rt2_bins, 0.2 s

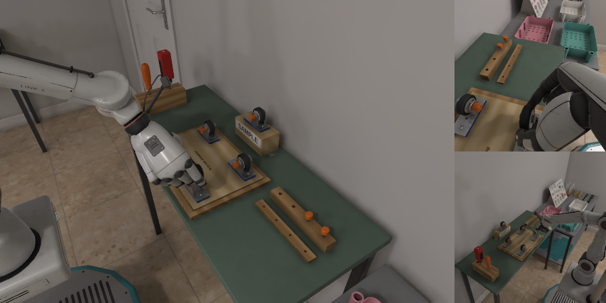R 563 -129 93, 49 13 -86, -4 -98 -18, 26, tips 21 34 176, 22 98 178, 9 64 89, -14 61 79, -31 59 72. Base. Camera 321 -718 665, 39 68 -62, 85 -52 -3

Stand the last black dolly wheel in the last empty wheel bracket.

0 127 127 127 128 115 128 235 128 128 128 128 128 128 128 128 128 128 128 128 128 128 128 128 128 128
